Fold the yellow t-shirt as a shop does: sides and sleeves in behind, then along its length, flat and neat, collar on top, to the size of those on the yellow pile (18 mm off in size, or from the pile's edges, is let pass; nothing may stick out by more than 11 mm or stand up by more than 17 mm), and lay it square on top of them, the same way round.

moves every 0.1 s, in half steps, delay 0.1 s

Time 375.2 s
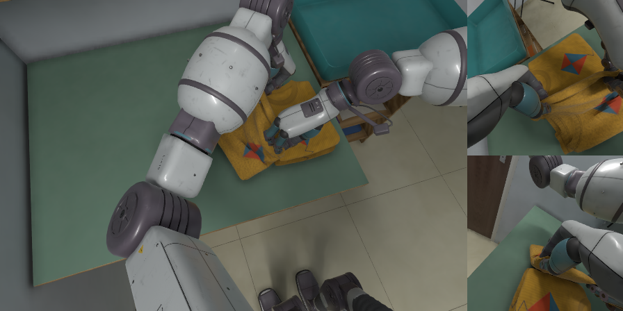C568 R532655323478597493405477478000t521547653i529566655m506565655e678581330 L518655365458590486418456463000t522453654i530432655m506435655e470612269

R514500506 L514500506
hold
hold
hold
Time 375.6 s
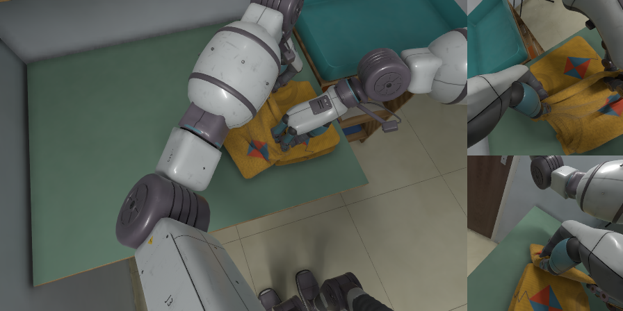C568 R535655324477597492405476478000t521547653i529566655m506565655e680581329 L521655366457589485419455463000t522453654i530432655m506435655e471612271

hold
hold
hold
hold
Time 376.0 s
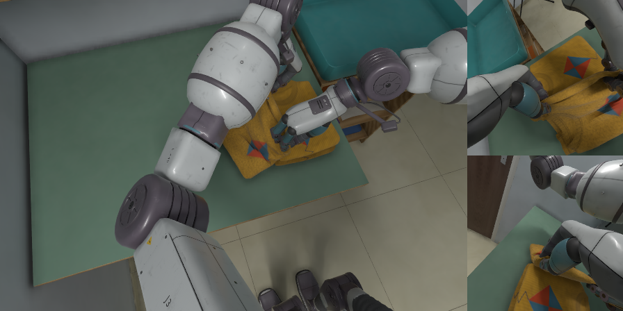C568 R535655324478597492405476478000t521547653i529566655m506565655e679581329 L521655366457589485419455463000t522453654i530432655m506435655e471612271

hold
R506500503499500503500 L508500502
R514502506 L514500506499500503500
R523502508499500503500 L521500509
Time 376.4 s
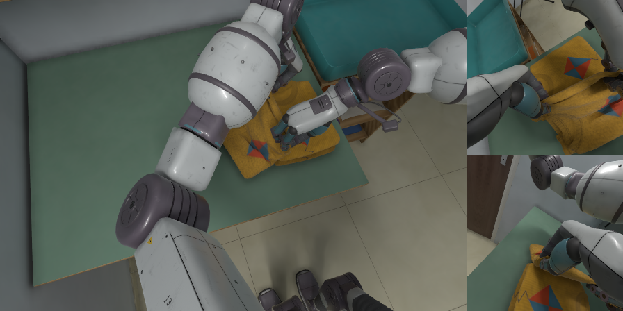C568 R535655325477597492406475478000t521547653i529566655m506565655e680581329 L522655366457589485419455463000t522453654i530432655m506435655e471612271

R524500510499500503500 L524500510
R524502512499500503500 L526502511
R526504511497500504500 L526504511499500503500
R529506512498500505500 L528504510
